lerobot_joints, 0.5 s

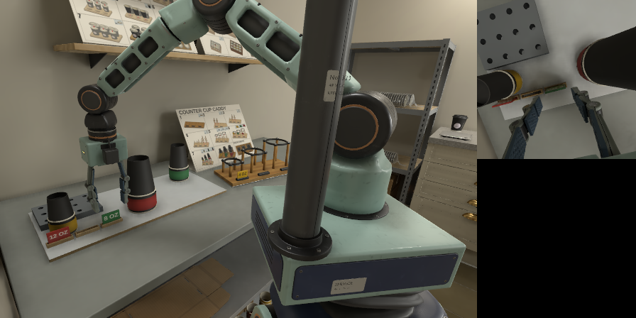R joints -47 51 24 85 -29 47 45, 315 516 91, 7 4 -100, 60 -80 1, 63. Torso joints 393. Camera -369 276 445, 93 -16 -33, -16 -99 4
{"j1.pos": -46.5, "j2.pos": 50.5, "j3.pos": 23.9, "j4.pos": 84.9, "j5.pos": -28.7, "j6.pos": 46.7, "j7.pos": 44.9, "grip.pos": 45, "t1.pos": 392.9}

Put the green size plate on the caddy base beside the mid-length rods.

{"j1.pos": -47.3, "j2.pos": 54.0, "j3.pos": 22.8, "j4.pos": 83.0, "j5.pos": -29.5, "j6.pos": 44.9, "j7.pos": 44.8, "grip.pos": 45, "t1.pos": 392.9}
